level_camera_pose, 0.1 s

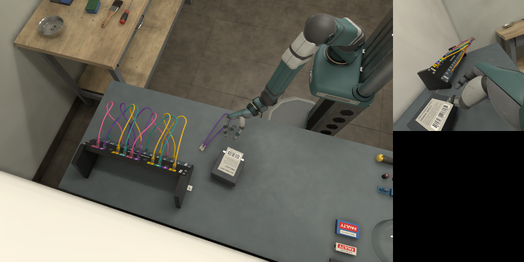R 93 1124 432, -30 39 -87, -94 2 33, 10, tips 15 29 124, 15 64 125, 7 44 73. Base. Camera 2090, -5 93 38, 100 5 0
R523781358470539413406502533010t500500500i500500500m500500500 B500500500

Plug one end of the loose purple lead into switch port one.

R508786366462537415409502542012t500499500i500501500m500500501
